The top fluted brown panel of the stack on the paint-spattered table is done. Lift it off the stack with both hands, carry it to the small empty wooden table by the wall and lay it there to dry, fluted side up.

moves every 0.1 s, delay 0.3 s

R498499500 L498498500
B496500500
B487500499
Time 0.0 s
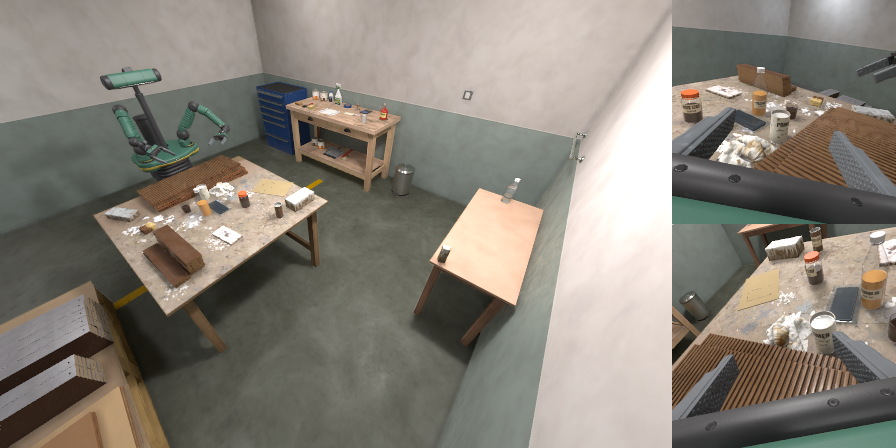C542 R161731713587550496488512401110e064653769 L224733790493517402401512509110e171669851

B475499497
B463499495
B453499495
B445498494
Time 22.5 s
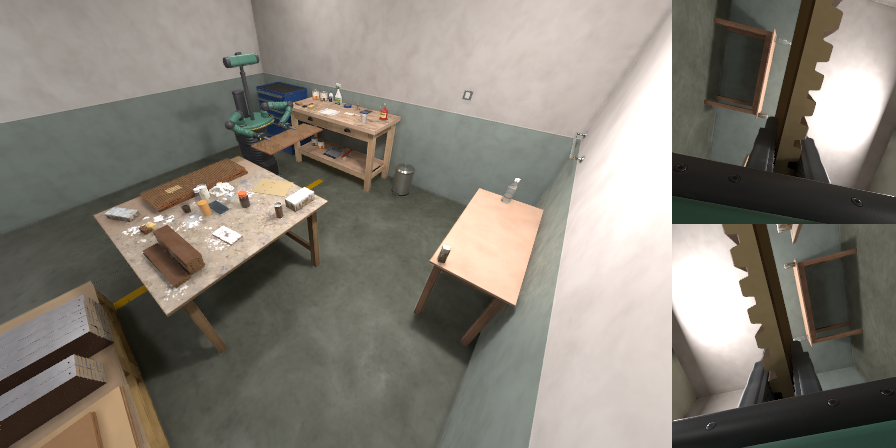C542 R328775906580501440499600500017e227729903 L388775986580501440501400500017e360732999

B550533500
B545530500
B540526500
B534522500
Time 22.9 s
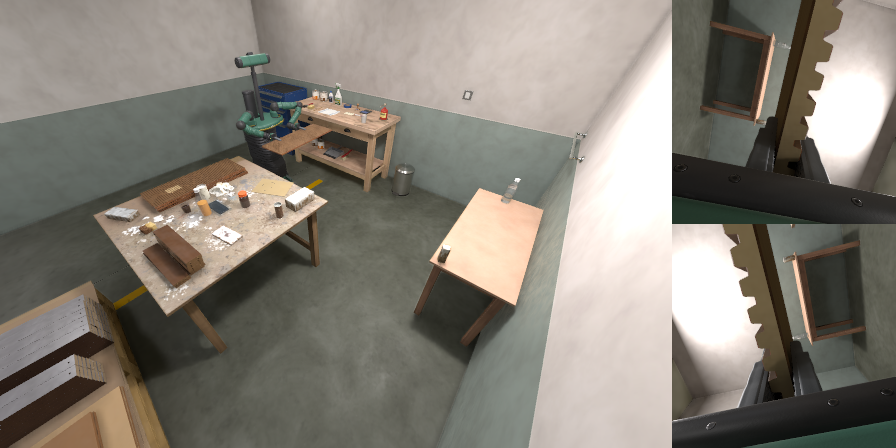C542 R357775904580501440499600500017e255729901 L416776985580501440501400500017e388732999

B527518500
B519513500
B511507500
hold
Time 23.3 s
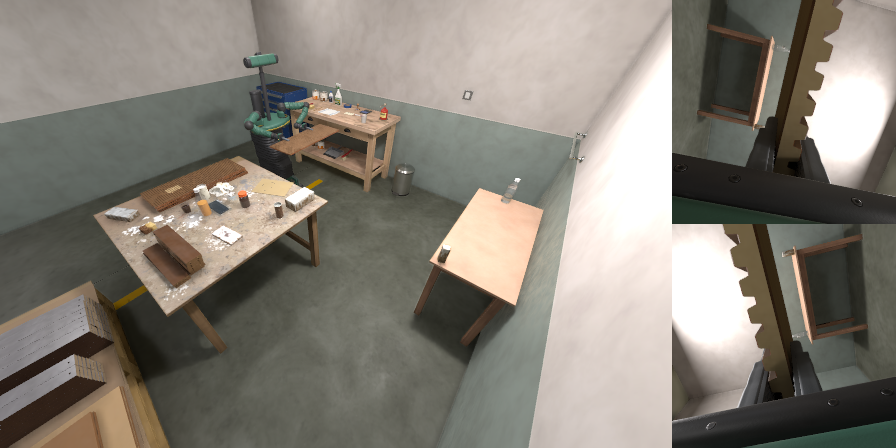C542 R376775904580501440499600500017e273729900 L435776984580501440501400500017e406732999

B504500500
B509500500
B515500500
B521500499
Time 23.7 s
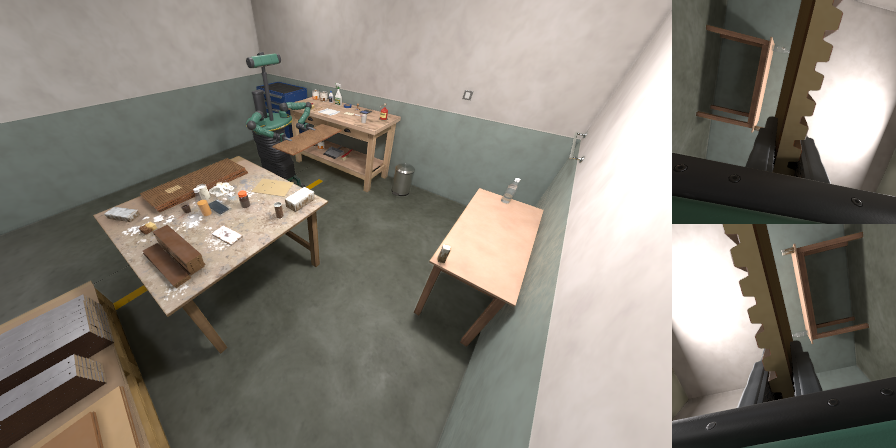C542 R379775903580500440499600500017e277729900 L438775983580500440501400500017e410732999

B527500499
B532499499
B537499499
B541499498
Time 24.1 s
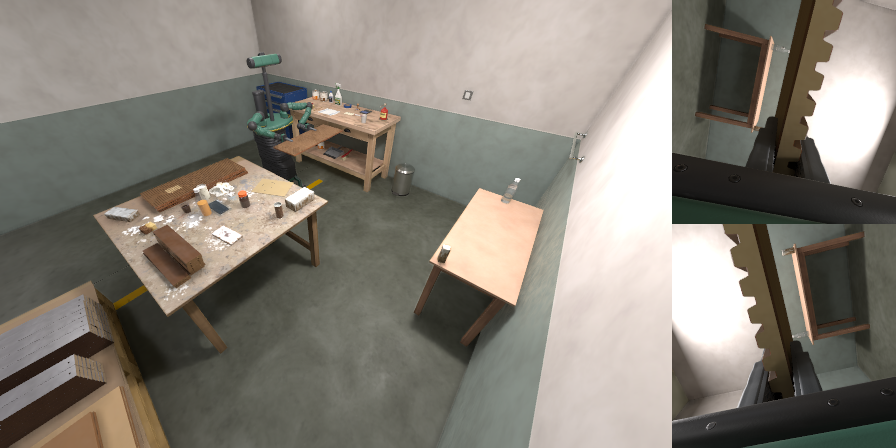C542 R386775897580501440499600500017e284729895 L445775978580501440501400500017e417732999

B546499498
B551499498
B555499498
B558499498
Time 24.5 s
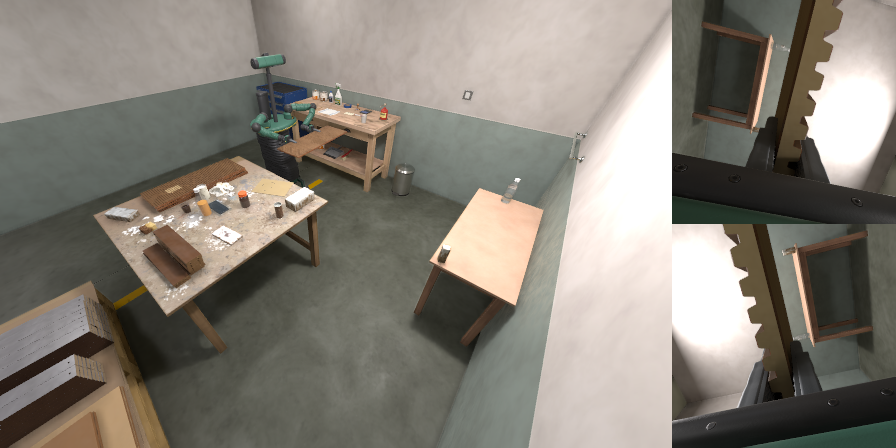C542 R399775886580500440499600500017e298729884 L459775966580500440501400500017e431732999

B561499498
B564499498
B567499498
B569499497
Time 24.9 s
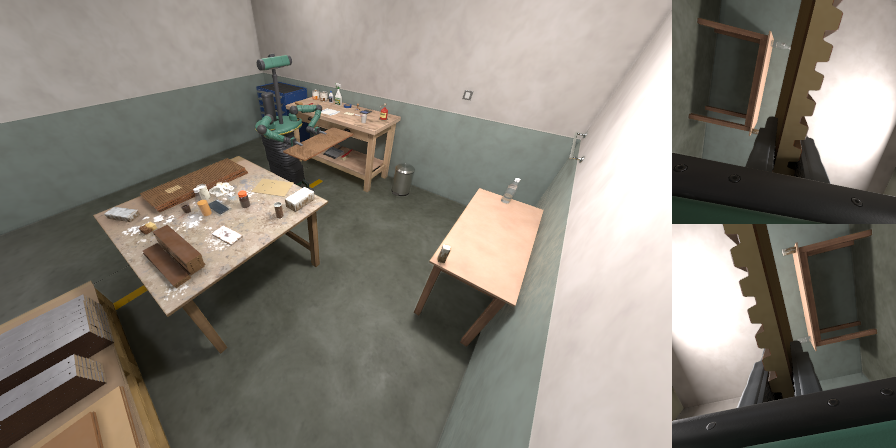C542 R418775870580500439499600500017e317729868 L479775949579500439501400500017e452732999

B571499497
B572498497
B573498497
B573499497
